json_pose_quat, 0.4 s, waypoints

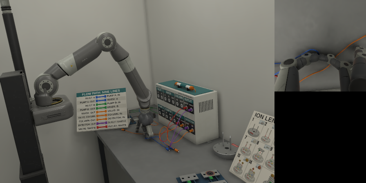R 591 -34 5, 1 7 -100, 7 99 7, 0, tips 0 -15 157, 30 111 168, 0 4 159, -30 110 168. Base. Camera 2 -1414 689, 36 90 -25, 91 -40 -11
{"arm": {"position": [0.591, -0.034, 0.005], "rotation": [0.002, 0.038, 0.999, 0.034], "gripper": 0.000, "thumb": [0.000, -0.015, 0.157], "index": [0.030, 0.111, 0.168], "middle": [0.000, 0.004, 0.159], "ring": [-0.030, 0.110, 0.168]}, "base": [0.000, 0.000, 0.000]}

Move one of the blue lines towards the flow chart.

{"arm": {"position": [0.575, -0.014, 0.013], "rotation": [0.001, 0.006, 0.999, 0.035], "thumb": [0.000, -0.008, 0.154], "index": [0.030, 0.101, 0.174], "middle": [0.000, -0.006, 0.153], "ring": [-0.030, 0.099, 0.175]}, "base": [0.000, 0.000, 0.001]}
